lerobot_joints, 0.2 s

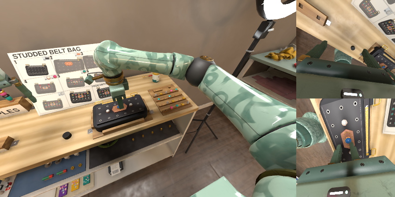R joints 98 15 -80 87 128 -121 23, 525 -35 941, 0 1 -100, 100 0 0, 25. L joints 104 47 -73 84 143 -139 111, 563 308 1020, 0 0 -100, 35 -94 0, 110. Torso joints 245. Base. Camera 183 -31 1282, 67 -27 -70, -37 -93 0
{"right_j1.pos": 98.4, "right_j2.pos": 15.4, "right_j3.pos": -80.1, "right_j4.pos": 86.9, "right_j5.pos": 127.6, "right_j6.pos": -121.3, "right_j7.pos": 22.7, "right_grip.pos": 23, "left_j1.pos": 103.6, "left_j2.pos": 46.9, "left_j3.pos": -72.7, "left_j4.pos": 84.0, "left_j5.pos": 142.8, "left_j6.pos": -139.3, "left_j7.pos": 111.3, "left_grip.pos": 100, "t1.pos": 244.6, "forward.pos": 0.0, "left.pos": 0.0, "turn_left.pos": 0.0}

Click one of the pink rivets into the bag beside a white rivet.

{"right_j1.pos": 97.3, "right_j2.pos": 24.3, "right_j3.pos": -78.8, "right_j4.pos": 95.1, "right_j5.pos": 129.5, "right_j6.pos": -123.1, "right_j7.pos": 23.0, "right_grip.pos": 23, "left_j1.pos": 103.8, "left_j2.pos": 46.9, "left_j3.pos": -72.8, "left_j4.pos": 84.1, "left_j5.pos": 142.9, "left_j6.pos": -139.4, "left_j7.pos": 111.5, "left_grip.pos": 100, "t1.pos": 244.1, "forward.pos": 0.0, "left.pos": 0.1, "turn_left.pos": 0.0}
